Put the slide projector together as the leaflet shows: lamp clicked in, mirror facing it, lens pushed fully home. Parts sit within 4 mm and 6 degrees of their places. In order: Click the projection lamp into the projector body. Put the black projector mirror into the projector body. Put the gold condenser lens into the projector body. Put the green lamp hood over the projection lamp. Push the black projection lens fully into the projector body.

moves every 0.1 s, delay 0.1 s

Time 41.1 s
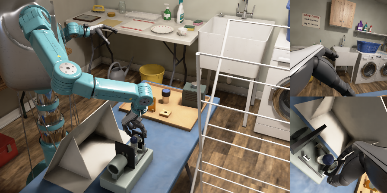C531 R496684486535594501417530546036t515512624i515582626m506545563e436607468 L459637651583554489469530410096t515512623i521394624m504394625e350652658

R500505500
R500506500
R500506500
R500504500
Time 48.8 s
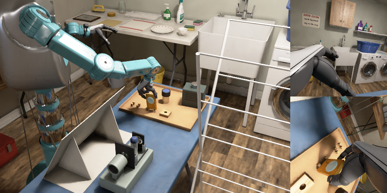C531 R512695581544588514417534545034t515513624i515581625m506543568e458625526 L459637651583554489469530410096t515512623i521394624m504394625e350652658

Rt501514498m500500497
hold
hold
R502495497500504500500i501486498m500501498
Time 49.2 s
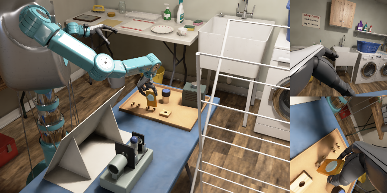C531 R512692580544588514417534545033t515514624i515581626m506543565e458625524 L459637651583554489469530410096t515512623i521394624m504394625e350652658

R504490492501509500500
R506487485501514500500
R507487480501517500500
R509486478501519500500
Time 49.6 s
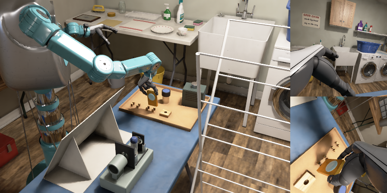C531 R514688577546588510423534555034t515514624i515581625m506544563e458625520 L459637651583554489469530410096t515512623i521394624m504394625e350652658

R509487478501520500500
R507487478501520500500
R505488477501520500500
R505489476501520500500
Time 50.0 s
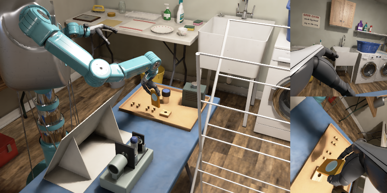C531 R517683567547588498442533574034t515514624i515581625m506544563e456625510 L459637651583554489469530410096t515512623i521394624m504394625e350652658

R505489476501520500500
R504489475500520500500
R504488475500520499500e494495478
R503489475501520499500
